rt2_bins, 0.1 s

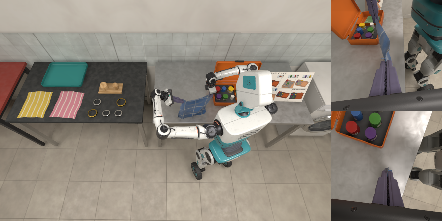R 372 25 260, -2 -21 -98, -98 19 -2, 2. L 396 280 279, -16 -77 -61, -98 20 0, 2. Base. Camera -288 673 1530, 45 -17 -87, -36 -93 -1

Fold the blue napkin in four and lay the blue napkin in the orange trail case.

0 141 125 119 129 125 128 250 143 125 118 127 124 129 246 128 128 128
